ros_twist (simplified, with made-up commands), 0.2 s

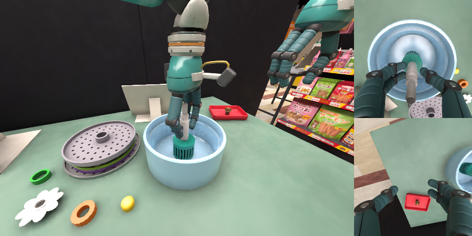R 417 -331 195, 0 0 -100, 0 100 0, 62, tips 0 -40 146, 12 39 147, -12 39 147. L 416 -75 96, 0 0 -100, -78 63 0, 27, tips 0 23 145, 12 -21 146, -12 -21 146. Base. Head -11 30. Camera 196 -17 251, 85 -16 -50, -19 -98 0

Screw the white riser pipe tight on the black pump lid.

right_twist: {linear: {x: 0.000, y: 0.000, z: 0.000}, angular: {x: 0.00, y: 0.00, z: 0.00}}
right_gripper: {position: 0.063}
right_thumb: {thumb_x: 0.000, thumb_y: 0.000, thumb_z: 0.000}
right_index: {index_x: 0.000, index_y: 0.000, index_z: 0.000}
right_middle: {middle_x: 0.000, middle_y: 0.000, middle_z: 0.000}
left_twist: {linear: {x: -0.001, y: -0.004, z: 0.000}, angular: {x: 0.00, y: -0.01, z: 2.07}}
left_gripper: {position: 0.027}
left_thumb: {thumb_x: 0.000, thumb_y: 0.000, thumb_z: 0.000}
left_index: {index_x: 0.000, index_y: 0.000, index_z: 0.000}
left_middle: {middle_x: 0.000, middle_y: 0.000, middle_z: 0.000}
cmd_vel: {linear: {x: 0.000, y: 0.000}, angular: {z: 0.00}}
head: {pan: 0.00, tilt: 0.00}
